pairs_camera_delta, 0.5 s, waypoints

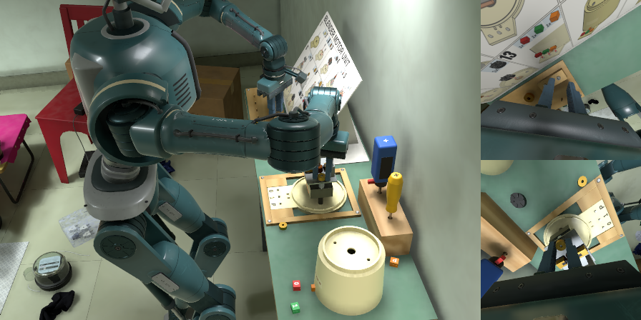R 196 34 1247, 7 77 63, -95 -15 29, 19. L 108 -152 1573, 7 77 64, -66 51 -55, 25. Base. Camera 1734, -7 -77 -63

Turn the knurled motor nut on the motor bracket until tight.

R: position x=+1 y=+0 z=+0 rotation rx=+4.0 ry=+42.9 rz=+35.1 grip=-10 | base forward=+0 left=+0 turn_left=+0.0
